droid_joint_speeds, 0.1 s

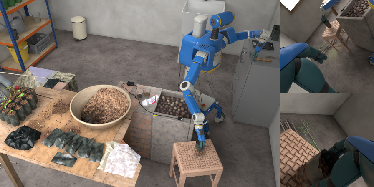R joints 2 56 19 56 45 -50 11, 436 -771 606, 0 0 -100, 70 -71 0, 60, tips 16 10 125, 21 86 126, 4 84 126. L joints 36 78 -7 126 116 -83 -24, 400 203 936, 0 0 -100, -17 98 0, 96, tips 15 12 123, 21 -106 124, 4 -106 125. Torso joints 428. Base. Camera 884 -2028 2137, -50 59 -63, 76 65 0

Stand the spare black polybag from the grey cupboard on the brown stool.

[0.01, -0.01, -0.01, -0.02, -0.01, 0.01, 0.00, 0.53, 0.000, 0.000, 0.000, 0.000, 0.000, 0.000, 0.000, 0.000, 0.000, -0.01, 0.00, 0.01, 0.00, 0.00, 0.00, 0.00, 0.00, 0.000, 0.000, 0.000, 0.000, 0.000, 0.000, 0.000, 0.000, 0.000, 0.000, 0.000, 0.000, 0.00]
